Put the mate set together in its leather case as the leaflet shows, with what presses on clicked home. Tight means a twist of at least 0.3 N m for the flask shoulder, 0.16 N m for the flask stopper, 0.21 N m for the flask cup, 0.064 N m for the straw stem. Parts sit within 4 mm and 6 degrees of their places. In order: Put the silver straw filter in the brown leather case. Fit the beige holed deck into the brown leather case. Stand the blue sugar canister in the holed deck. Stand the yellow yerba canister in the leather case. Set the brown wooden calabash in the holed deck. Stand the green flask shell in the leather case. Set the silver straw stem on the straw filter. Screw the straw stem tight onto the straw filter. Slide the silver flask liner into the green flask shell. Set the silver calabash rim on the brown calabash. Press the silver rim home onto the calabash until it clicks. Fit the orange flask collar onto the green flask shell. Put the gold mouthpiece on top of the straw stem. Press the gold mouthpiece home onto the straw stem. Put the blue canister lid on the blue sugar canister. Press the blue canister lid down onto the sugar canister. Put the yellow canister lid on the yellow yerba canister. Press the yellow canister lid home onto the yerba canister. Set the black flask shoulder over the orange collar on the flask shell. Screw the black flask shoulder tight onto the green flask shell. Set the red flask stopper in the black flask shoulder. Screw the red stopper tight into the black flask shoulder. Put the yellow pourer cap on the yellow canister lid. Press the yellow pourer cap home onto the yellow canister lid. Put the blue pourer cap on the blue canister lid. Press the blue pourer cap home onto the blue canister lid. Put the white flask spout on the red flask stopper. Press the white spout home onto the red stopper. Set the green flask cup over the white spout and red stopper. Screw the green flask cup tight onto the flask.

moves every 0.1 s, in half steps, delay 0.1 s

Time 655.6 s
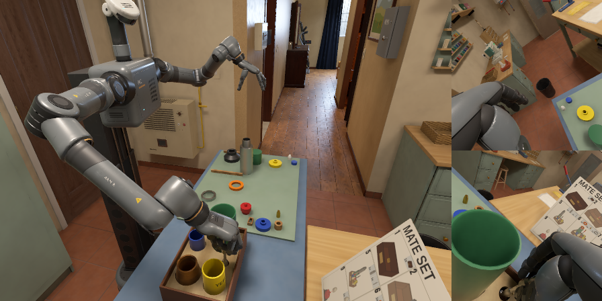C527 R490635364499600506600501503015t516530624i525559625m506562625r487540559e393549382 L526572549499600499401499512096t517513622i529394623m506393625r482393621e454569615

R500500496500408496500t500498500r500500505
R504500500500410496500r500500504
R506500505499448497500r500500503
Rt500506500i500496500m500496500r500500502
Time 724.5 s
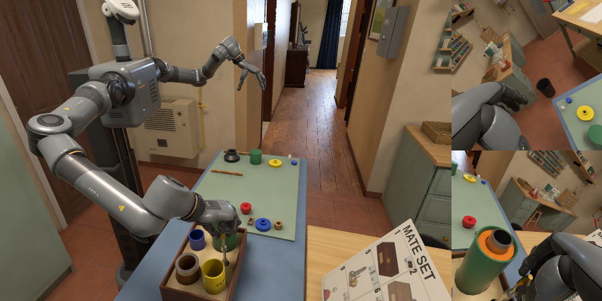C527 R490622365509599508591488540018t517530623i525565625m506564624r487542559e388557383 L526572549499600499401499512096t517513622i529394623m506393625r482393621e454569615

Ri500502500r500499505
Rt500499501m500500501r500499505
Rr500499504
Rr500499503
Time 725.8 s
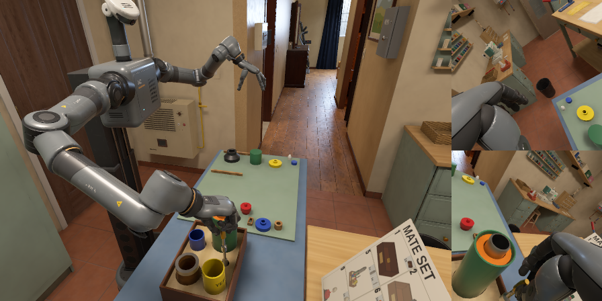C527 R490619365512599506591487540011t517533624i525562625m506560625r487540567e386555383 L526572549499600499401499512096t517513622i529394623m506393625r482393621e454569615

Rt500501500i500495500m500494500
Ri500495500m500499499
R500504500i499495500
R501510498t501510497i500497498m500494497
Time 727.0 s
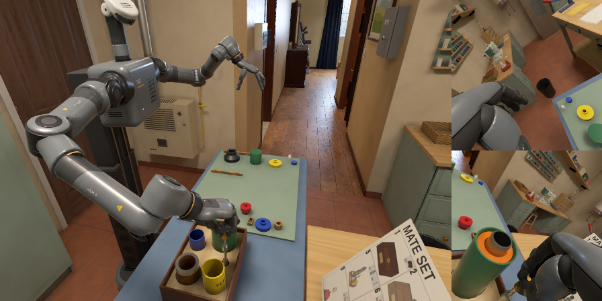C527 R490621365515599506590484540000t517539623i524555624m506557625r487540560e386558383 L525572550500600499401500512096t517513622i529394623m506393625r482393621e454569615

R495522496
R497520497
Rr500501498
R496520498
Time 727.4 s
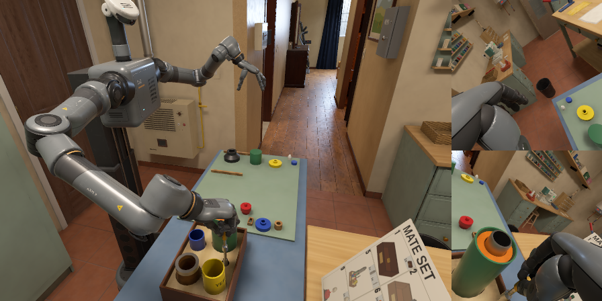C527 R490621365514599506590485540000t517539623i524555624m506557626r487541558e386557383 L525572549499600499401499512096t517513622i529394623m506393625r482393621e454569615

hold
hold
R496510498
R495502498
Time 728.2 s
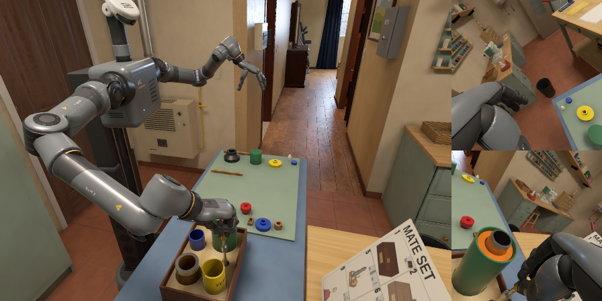C527 R489620364513599506591486540000t517539623i524555624m506557626r486543556e386556383 L526572549499600499401499512096t517513622i529394623m506393625r482393621e454569615

Rt500499500i500501500r500499500
Rt500499500i500502500m500502500
Rt500498499i500502499m500502499
Rt500495500i501506500m500506499r500500502
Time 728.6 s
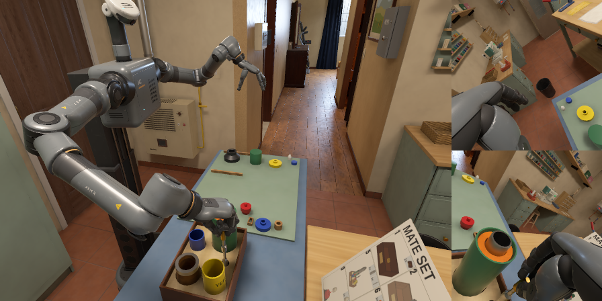C527 R489620365512599506591486540006t517536623i524558624m506560626r487542556e386556383 L526572549499600499401499512096t517513622i529394623m506393625r482393621e454569615

Rt500490500i501512500m500511499r500499505
Ri501509500m500507499r500498506
Ri500503500r500499506
Rm500499500r500500505
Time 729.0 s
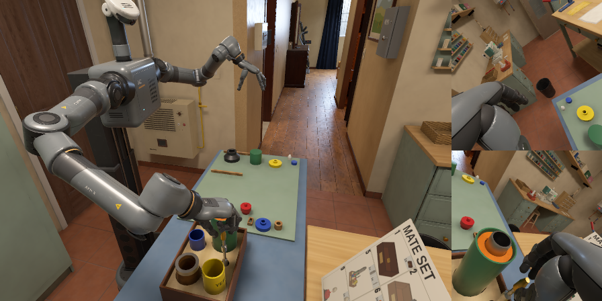C527 R489620365512599506591486540024t517527623i525568624m506568624r487540563e386556383 L526572549499600499401499512096t517513622i529394623m506393625r482393621e454569615

hold
R500498500r500500502
R500496500
R500494500
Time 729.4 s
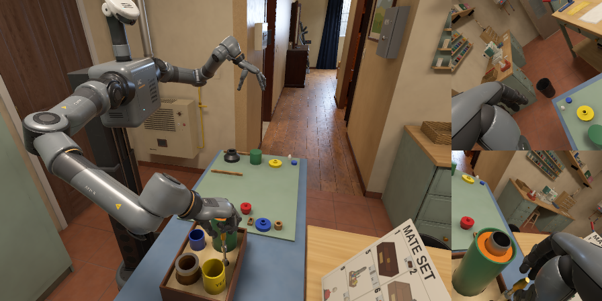C527 R489620365512599506591486540024t517526623i525567624m506567625r487540566e386555383 L526572549499600499401499512096t517513622i529394623m506393625r482393621e454569615

R500486500
R500478500
R499476502
R499478502
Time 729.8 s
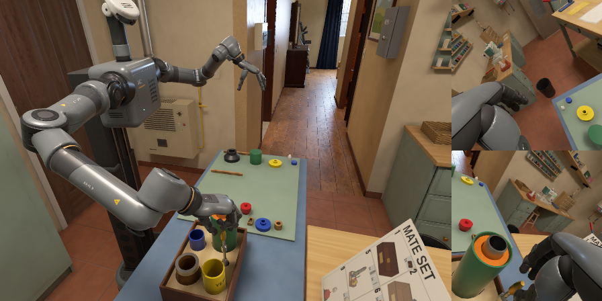C527 R489616365513599506591486540024t517526623i525567624m506567625r487540566e385553382 L526572549499600499401499512096t517513622i529394623m506393625r482393621e454569615

R500486500
hold
R500500500
hold
R500494500
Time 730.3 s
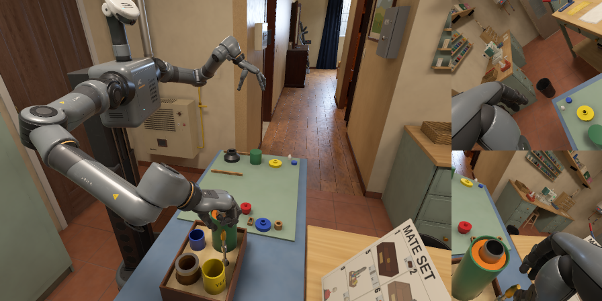C527 R489614365512599506591486540024t517526623i525567624m506567625r487540566e385552382 L526572549499600499401499512096t517513622i529394623m506393625r482393621e454569615

R500470500
R500442500t500496501i500504501m500503500
R497424501t500491501i501510501m500509500
R499420502t500486500i501514500m500514500
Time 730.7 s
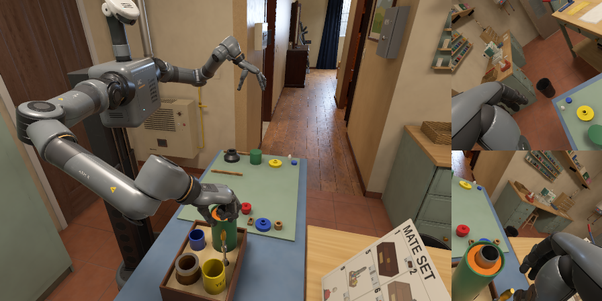C527 R490605364513599506591486540028t517524624i526569625m506569625r487540566e384544383 L526572549499600499401499512096t517513622i529394623m506393625r482393621e454569615

R499450502t500483500i502516500m500517500
R500484500t500485500i501514500m500514500
hold
hold
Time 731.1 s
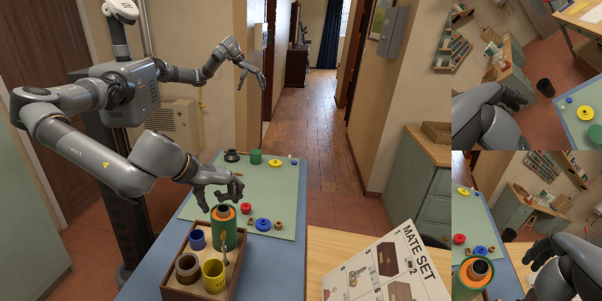C527 R489596365512599506591486540066t516506624i527588625m506588625r487540566e384540383 L526572549499600499401499512096t517513622i529394623m506393625r482393621e454569615

hold
hold
hold
R505498502500500496500
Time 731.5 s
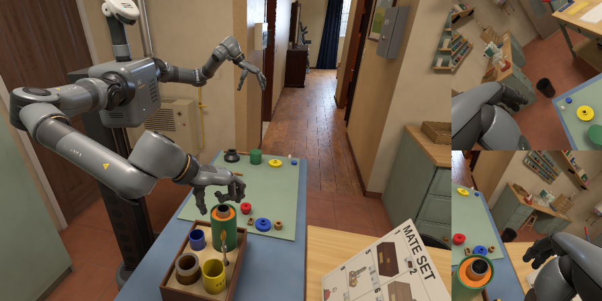C527 R489597365512599506591486540070t516503624i527590625m506590625r487540566e384540383 L526572549499600499401499512096t517513622i529394623m506393625r482393621e454569615

R513498506498498490500
R523498508499496484500
R532498512497494477500e496522498
R539496516496494470500e496526498
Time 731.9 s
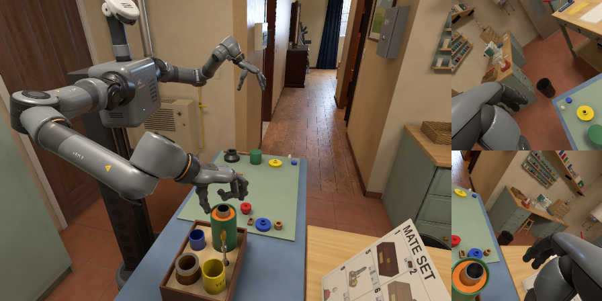C527 R492596366519598506589480541070t516503624i527590625m506590625r487540566e384543383 L526572549499600499401499512096t517513622i529394623m506393625r482393621e454569615

R546492519496496465500e498534499
R553490520493498462500e501542498
R557490519492500459500e502544501
R559490520492504459500e506548501
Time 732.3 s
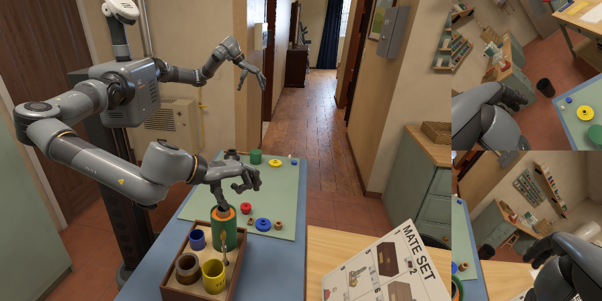C527 R505593370547588503578457546070t516503624i527590625m506590625r487540566e384552383 L526572549499600499401499512096t517513622i529394623m506393625r482393621e454569615

R559492520490510460500e505556504
R558496522488514464500e507562508
R556504526487516470500e515566511
R554514531488516479500e520566514
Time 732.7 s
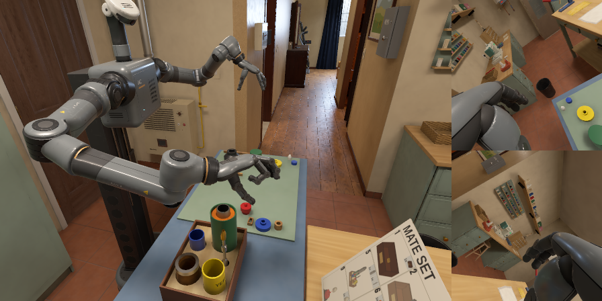C527 R519592374569571492567440544070t516503624i527590625m506590625r487540566e386565384 L526572549499600499401499512096t517513622i529394623m506393625r482393621e454569615

R552524539488518488500e526562516
R548536548487516499500
R541548554486514511500e536558523
R536556551487510525500e543548522
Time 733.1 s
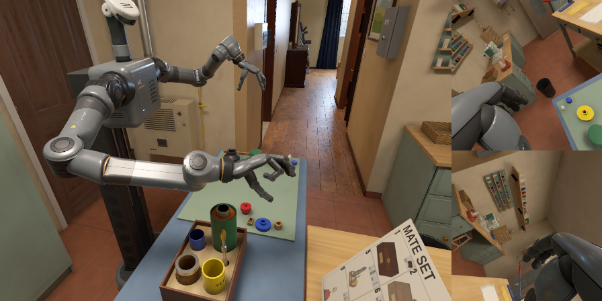C527 R531598382571566477569440542070t516503624i527590625m506590625r487540566e393578388 L526572549499600499401499512096t517513622i529394623m506393625r482393621e454569615

R528560544490506537500e552528517
R521554527495502544500e555504510
R510542511503500546500e554486502
R500526509508496545500e549476498
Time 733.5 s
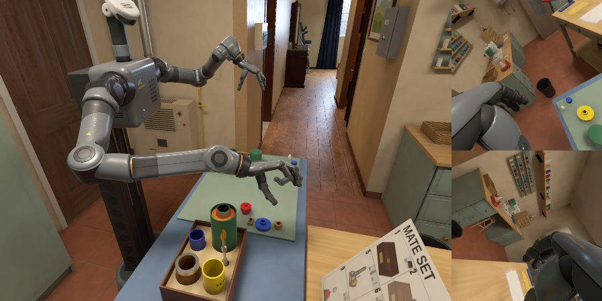C527 R536611390549582471584464541070t516503624i527590625m506590625r487540566e405580390 L526572549499600499401499512096t517513622i529394623m506393625r482393621e454569615

R492514514511492543500e545472498
R487504525513486539500e540470499
R483496532513480534500
R480488539515478531500
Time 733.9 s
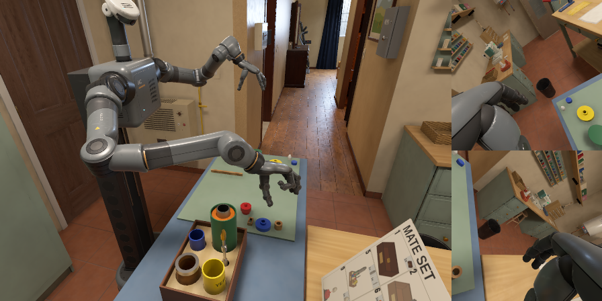C527 R533614394524595481587488547070t516503624i527590625m506590625r487540566e414574390 L526572549499600499401499512096t517513622i529394623m506393625r482393621e454569615

R479482541514476528500
R480478539513476524500e528474502
R482478536514478517500e522474499
R482478529511480514500e517480501
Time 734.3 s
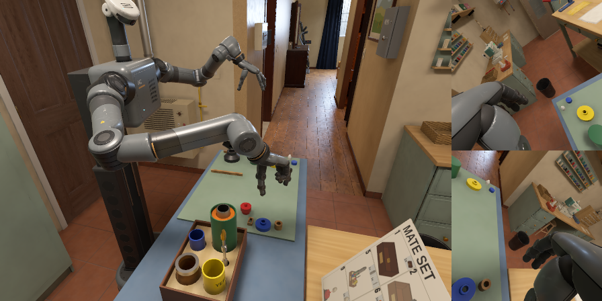C527 R528611403507600493579499562070t516503624i527590625m506590625r487540566e419569390 L526572549499600499401499512096t517513622i529394623m506393625r482393621e454569615

R485480524508482510500e514486502
R489484519506488507500e511488500
R493492510505494504500
R498496505
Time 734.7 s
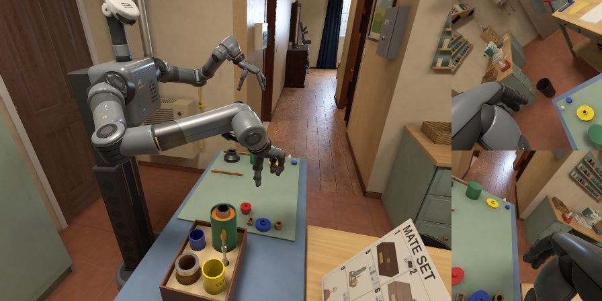C527 R525607409500600499571500570070t516503624i527590625m506590625r487540566e421567390 L526572549499600499401499512096t517513622i529394623m506393625r482393621e454569615

hold
R500500500
hold
hold
R500518500500496500500
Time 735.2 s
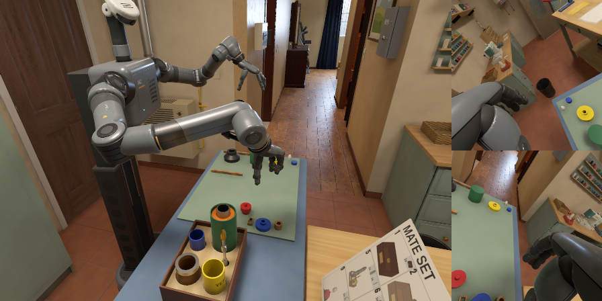C527 R525607409500600500571500571070t516503624i527590625m506590625r487540566e421567390 L526572549499600499401499512096t517513622i529394623m506393625r482393621e454569615

R499542502500494500500
R499576502500492500500
R499606502500488500500
R499624502500486500500
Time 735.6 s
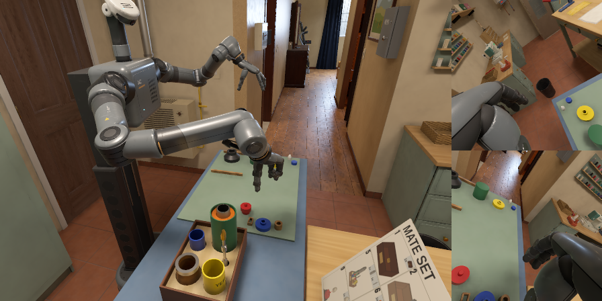C527 R525619409500600500567500574070t516503624i527590625m506590625r487540566e423573393 L526572549499600499401499512096t517513622i529394623m506393625r482393621e454569615

R499624502498486499500
R498604504498488499500
R498578504500492500500
R499542502
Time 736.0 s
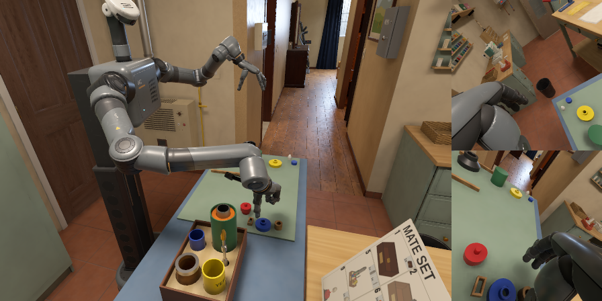C527 R524644410500600500559500581070t516503624i527590625m506590625r487540566e427582400 L526572549499600499401499512096t517513622i529394623m506393625r482393621e454569615

R498514499498498499500
hold
hold
R499518502503502499500
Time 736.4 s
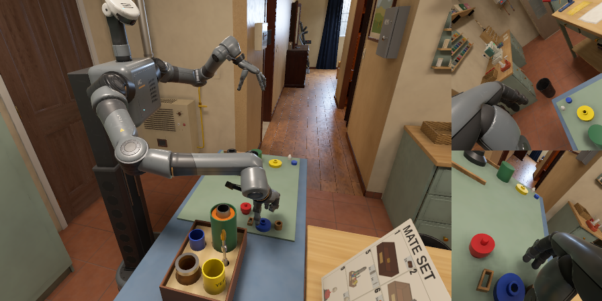C527 R524648410500600500558500581070t516503624i527590625m506590625r487540566e427582400 L526572549499600499401499512096t517513622i529394623m506393625r482393621e454569615

R501536503503504497500
R499546502503502497500
R500544500t500501500i500499500m500497500
R500532500t500503500i500497500m500495500
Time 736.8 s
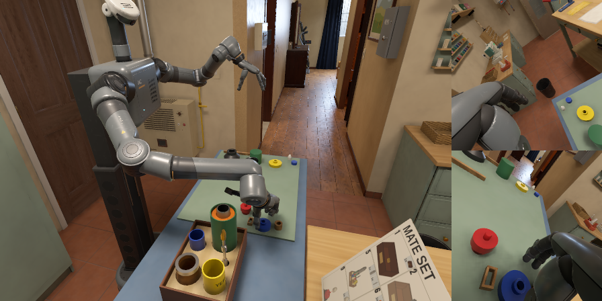C527 R524656410501600502559497581070t516503624i527590625m506590625r487540566e429586404 L526572549499600499401499512096t517513622i529394623m506393625r482393621e454569615

R500516500
Rt500503500i500497500m500495500
Rt500503500i500497500m500495500
Rt500503500i500497500m500495500
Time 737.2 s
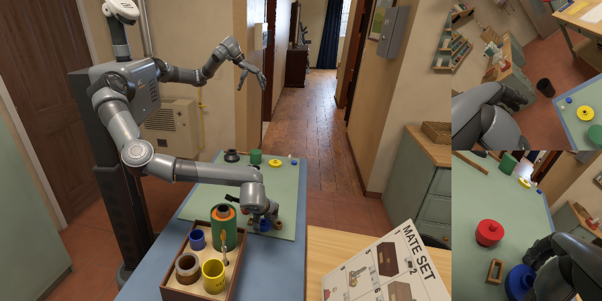C527 R524659410502600502559497581062t517506624i527586625m506583625r487540566e429587405 L526572549499600499401499512096t517513622i529394623m506393625r482393621e454569615

Rt500503500i500497500m500495500
Rt500503500i500496500m500494500
Rt500504500m500494500
Rt500499500i500496500m500494500
